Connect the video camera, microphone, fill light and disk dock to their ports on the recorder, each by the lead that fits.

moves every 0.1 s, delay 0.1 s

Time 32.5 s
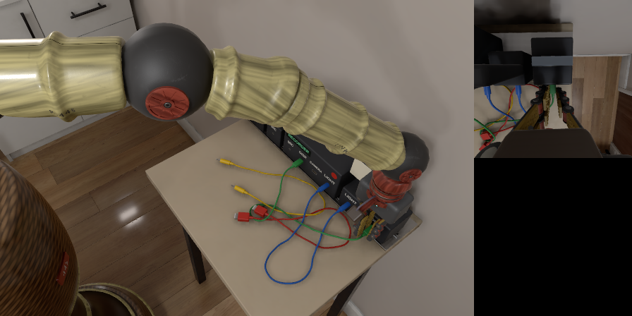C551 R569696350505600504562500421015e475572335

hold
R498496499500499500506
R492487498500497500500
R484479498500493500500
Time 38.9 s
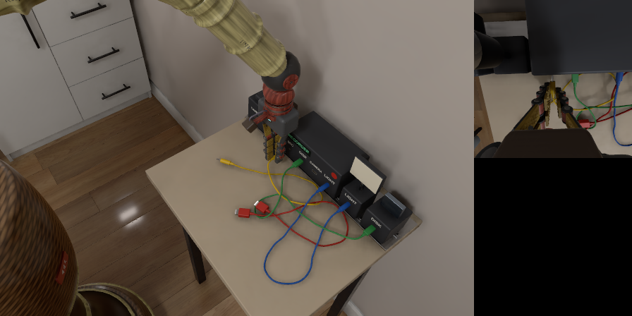C551 R521697406503600502560500420010e456550368

R503498502
R505497503
R505497504
R505497504501500499500
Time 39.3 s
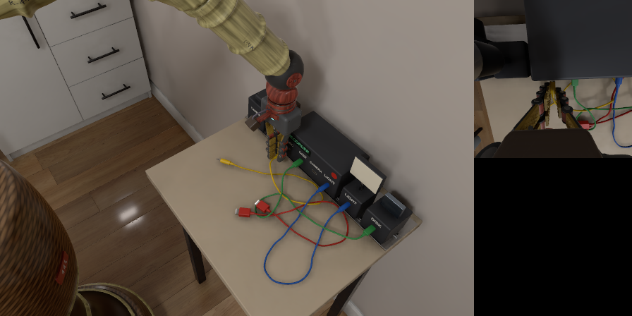C551 R523696407502600502560500420010e456552369

R505497503
R504497503
hold
hold
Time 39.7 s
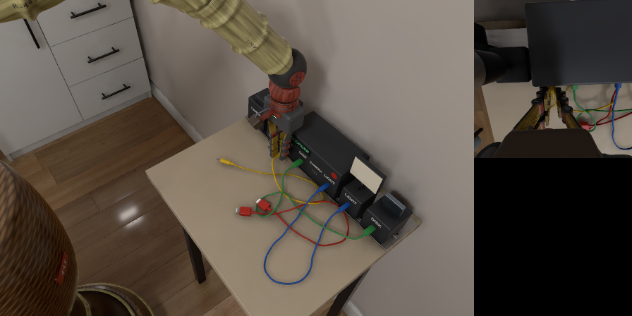C551 R524697408503600502560500420010e457553369

hold
hold
R505496503501500498500
R509495506
R512494508502500498500
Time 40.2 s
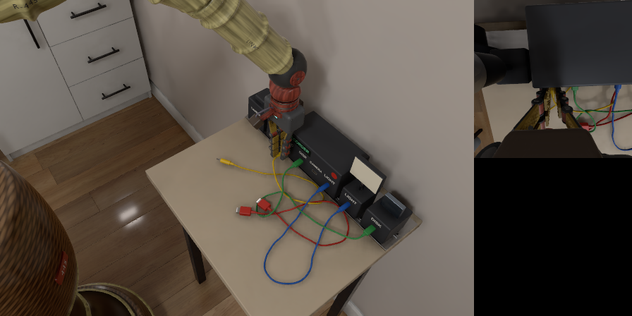C551 R525697408503600502560500420010e457553370

R514493510502500497500
R512493509
R510493507
R504496502502500498500
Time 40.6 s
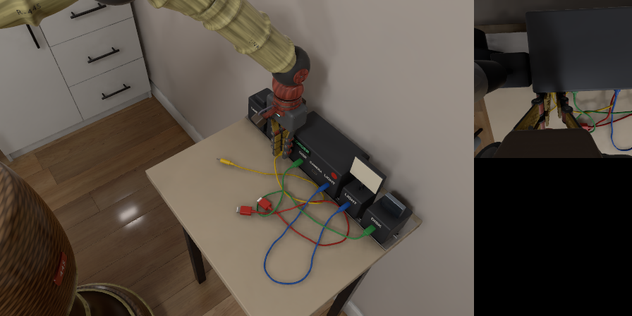C551 R526697409502600502560500420010e458555370

R498498498501500499500
R496499497
R496499497500500500500
hold
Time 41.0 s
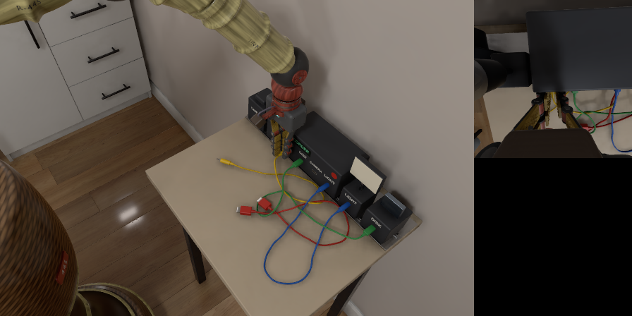C551 R526697409503600502560500420010e457553370

hold
R497499498500500500513
hold
hold
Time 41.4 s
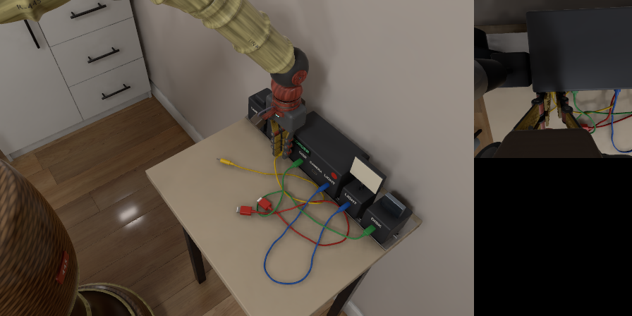C551 R526697409504600503560500420010e457553370

hold
hold
R498496499500500501512
R494485496500498500500
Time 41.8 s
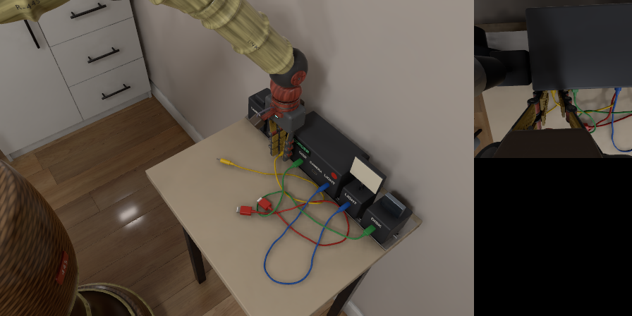C551 R525697409503600502560500420027e457553370

R488475494500493500500
R483478495500480500500
R480490498500468500500
R480498499500463500500
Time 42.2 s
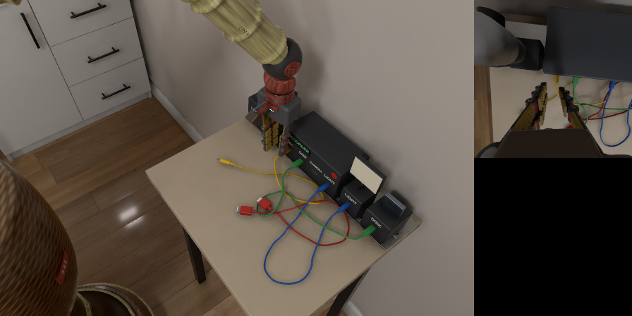C551 R519690407502600503580500440027e453544368

R480499500500463500500
R480498500500463500500
R479497499501462500500
R478498499501462500500
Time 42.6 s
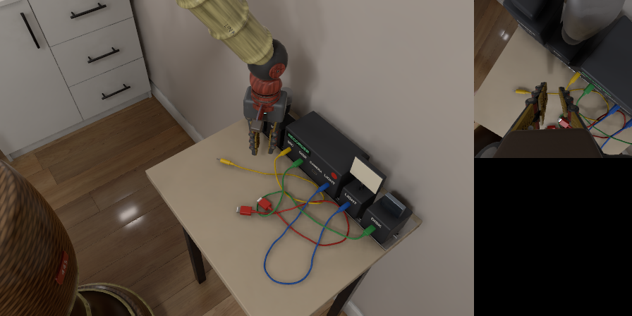C551 R510690407500600505600500492027e450540368

R479498499500462500500
R479498500500462500500
R480499500501462500500
R480499499501462501500
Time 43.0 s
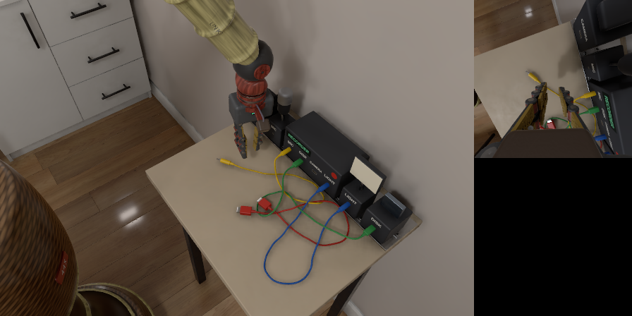C551 R502690407498600505588500548027e447538368

R479500498500463501500
R479505499500463500500
R480512500500465500500
R486517499500475501500
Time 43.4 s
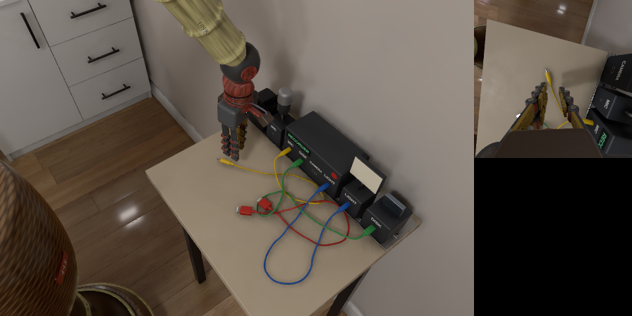C551 R493693407494600503549500587027e445538370

R492519499500486501500
R497513499
R499503499
hold
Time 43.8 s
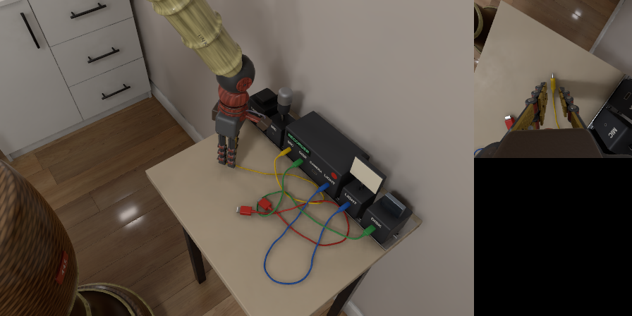C551 R491699407493600502538501593027e446542372

hold
hold
hold
R498506499500499499500
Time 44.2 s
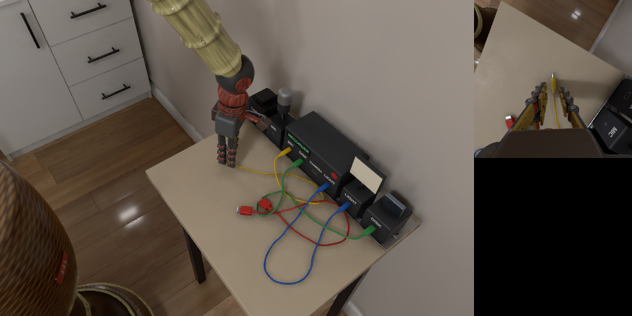C551 R491699407493600502538500592027e446542372

R497512499
R496512499
R499507500501500500474
R499504499
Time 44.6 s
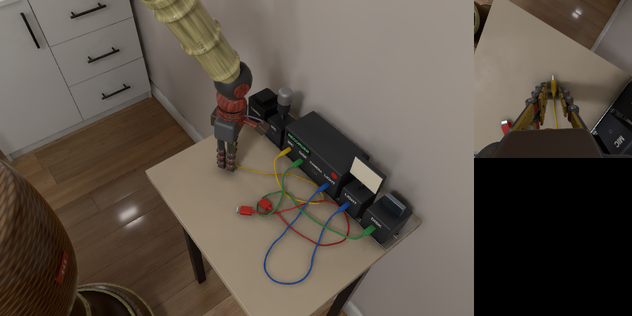C551 R491704407494600502537500593027e447546373

hold
hold
hold
R499500499
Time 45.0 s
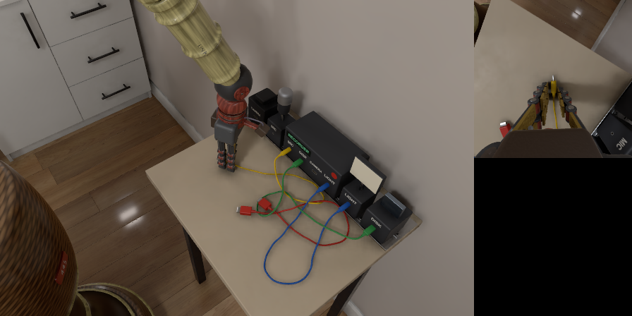C551 R491704407494600503537500593013e447546373

hold
hold
hold
R500485500500505500500
